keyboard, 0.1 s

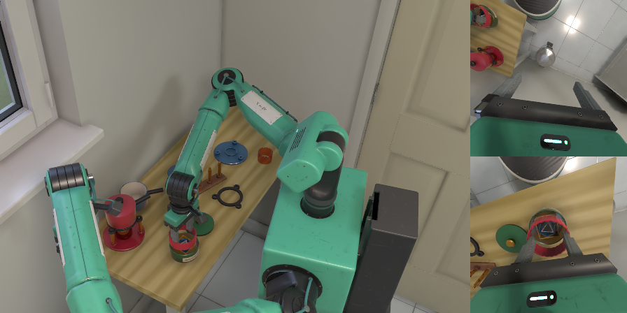R -105 1308 1090, -1 100 0, -57 0 -82, 58. L -303 992 778, 0 100 0, -26 0 -97, 110. Base. Camera 2193, 3 67 74, 100 -4 0

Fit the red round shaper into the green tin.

R> z2
